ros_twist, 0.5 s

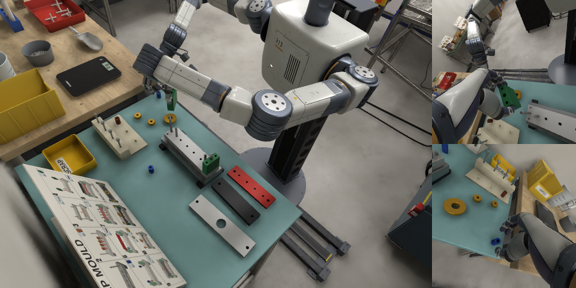R 469 -335 903, 0 0 -100, 100 4 0, 40, tips 15 19 124, 24 74 126, 6 75 125, -10 40 66, -21 39 59. L 503 -120 1058, 0 0 -100, 64 77 1, 51, tips 15 -13 124, 23 -78 125, 6 -78 125, -10 -43 56, -22 -42 51. Base. Camera 784 535 1709, -36 -49 -79, -84 54 5

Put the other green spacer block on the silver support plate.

right_twist: {linear: {x: 0.000, y: 0.000, z: 0.000}, angular: {x: 0.00, y: 0.00, z: 0.00}}
right_gripper: {position: 0.040}
right_thumb: {thumb_x: 0.000, thumb_y: 0.000, thumb_z: 0.000}
right_index: {index_x: 0.000, index_y: 0.000, index_z: 0.000}
right_middle: {middle_x: 0.000, middle_y: 0.000, middle_z: 0.000}
right_ring: {ring_x: 0.000, ring_y: 0.000, ring_z: 0.000}
right_little: {little_x: 0.000, little_y: 0.000, little_z: 0.000}
left_twist: {linear: {x: 0.009, y: 0.007, z: 0.005}, angular: {x: 0.01, y: 0.01, z: 0.70}}
left_gripper: {position: 0.036}
left_thumb: {thumb_x: 0.000, thumb_y: 0.000, thumb_z: 0.000}
left_index: {index_x: 0.000, index_y: 0.000, index_z: 0.000}
left_middle: {middle_x: 0.000, middle_y: 0.000, middle_z: 0.000}
left_ring: {ring_x: 0.000, ring_y: 0.000, ring_z: 0.000}
left_little: {little_x: 0.000, little_y: 0.000, little_z: 0.000}
cmd_vel: {linear: {x: 0.000, y: 0.000}, angular: {z: 0.000}}
